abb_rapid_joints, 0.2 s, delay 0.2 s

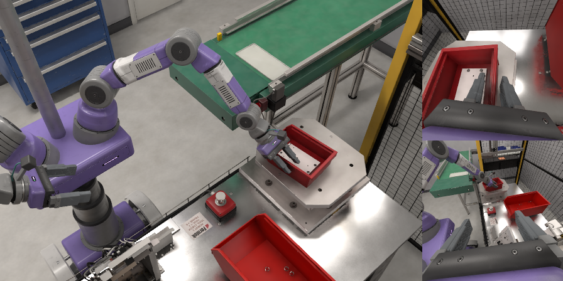R joints -9 4 -14 110 48 67 66, 409 -84 483, 17 87 -46, 99 -13 11, 94. L joints 42 40 5 88 -10 -5 138, 566 540 183, 69 26 -68, 6 -95 -30, 35. Torso joints 302. Camera 1116 -208 1378, -51 39 -76, 63 78 -3
T_ROB_R: MoveAbsJ [-8.6,3.8,-13.8,110.3,47.8,67.0,66.3], vmax, fine, tool0;
T_ROB_R: g_MoveTo 94.0;
T_ROB_L: MoveAbsJ [42.1,40.5,5.2,88.4,-10.0,-5.3,138.3], vmax, fine, tool0;
T_ROB_L: g_MoveTo 34.9;
Set_torso [301.7];

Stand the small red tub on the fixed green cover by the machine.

T_ROB_L: MoveAbsJ [41.4,41.0,4.3,88.3,-9.7,-5.9,138.2], vmax, fine, tool0;
T_ROB_L: g_MoveTo 0.0;
